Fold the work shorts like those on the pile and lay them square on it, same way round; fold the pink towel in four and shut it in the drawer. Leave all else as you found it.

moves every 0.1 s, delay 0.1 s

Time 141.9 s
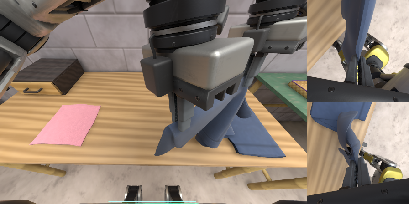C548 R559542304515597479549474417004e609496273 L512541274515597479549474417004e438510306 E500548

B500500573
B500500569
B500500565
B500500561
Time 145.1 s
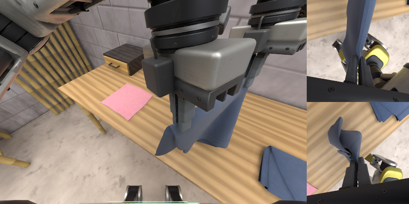C548 R559542303514597479548474416004e609496272 L513542273515597479548474416004e439510306 E500548

hold
hold
hold
hold
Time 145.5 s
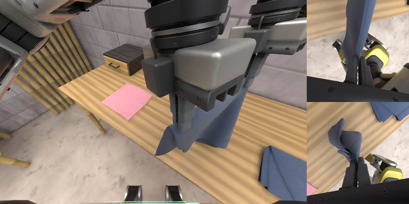C548 R559542303514597479548474416004e609496272 L513542273515597479548474416004e439510306 E500548

hold
hold
hold
hold
hold
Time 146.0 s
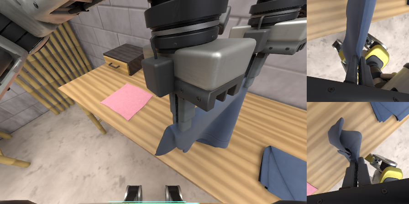C548 R559542303514597479548474416004e609496272 L513542273515597479548474416004e439510306 E500548

hold
R492500513501497501500 L494501509501497501500
R483500525502495502500 L488501518502495502500
R478501531502494502500 L485502523502494503500
R479501531503493503500 L485502522502494503500
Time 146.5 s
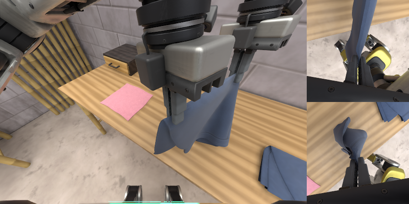C548 R555542310513597480552476418004e606495276 L510542278514597481553476418004e436510306 E500548

R481501530503493503500 L487501521502493503500
R480501530503494503500e479497516 L487501521503493503500
R479501530503494503500 L486501522503494503500
R479501530503493503500 L485501522503494503500
